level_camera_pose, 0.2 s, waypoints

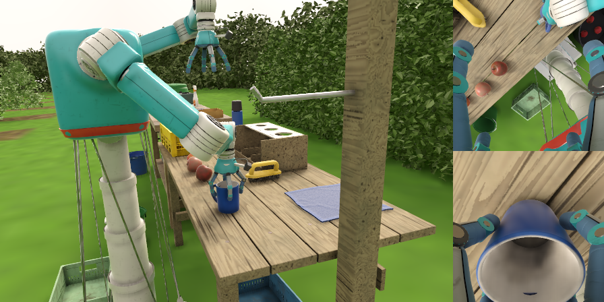R -17 417 1034, -1 100 1, -99 -1 -15, 75, tips 0 -45 123, 48 0 123, 0 44 124, -42 0 124. L -63 -1 1154, 0 100 0, 30 0 -96, 126, tips 0 73 123, 73 0 123, 0 -73 123, -73 0 123. Camera 483, -1 25 97, 100 5 0
R496604508499600501401499485075t500500500i500500500m500500500r500500500 L484500539500600500530500404126t500500500i500500500m500500500r500500500

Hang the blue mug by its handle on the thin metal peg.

R496604508500600500401500484056t500530491i459500487m500459484r540500483 L484500538
